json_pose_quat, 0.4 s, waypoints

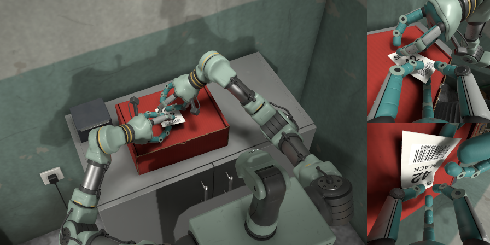R 621 -1 132, 27 62 -74, 45 60 66, 18, tips 0 -17 146, 15 9 147, -15 8 146. L 539 21 153, 25 -89 -37, -36 -44 82, 26, tips 0 21 147, 17 -10 146, -17 -15 147. Base. Camera -324 308 1302, 57 -23 -79, -40 -92 -2
{"right": {"position": [0.621, -0.001, 0.132], "rotation": [0.042, 0.269, 0.893, 0.358], "gripper": 0.018, "thumb": [0.000, -0.017, 0.146], "index": [0.015, 0.009, 0.147], "middle": [-0.015, 0.008, 0.146]}, "left": {"position": [0.539, 0.021, 0.153], "rotation": [0.520, 0.824, -0.089, 0.207], "gripper": 0.026, "thumb": [0.000, 0.021, 0.147], "index": [0.017, -0.010, 0.146], "middle": [-0.017, -0.015, 0.147]}, "base": [0.000, 0.000, 0.000]}

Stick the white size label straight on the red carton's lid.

{"right": {"position": [0.622, -0.002, 0.129], "rotation": [0.046, 0.264, 0.895, 0.356], "gripper": 0.023, "thumb": [0.000, -0.024, 0.149], "index": [0.014, 0.008, 0.147], "middle": [-0.015, 0.008, 0.147]}, "left": {"position": [0.525, 0.026, 0.157], "rotation": [0.520, 0.824, -0.090, 0.206], "thumb": [0.000, 0.020, 0.146], "index": [0.018, -0.010, 0.146], "middle": [-0.020, -0.009, 0.146]}}
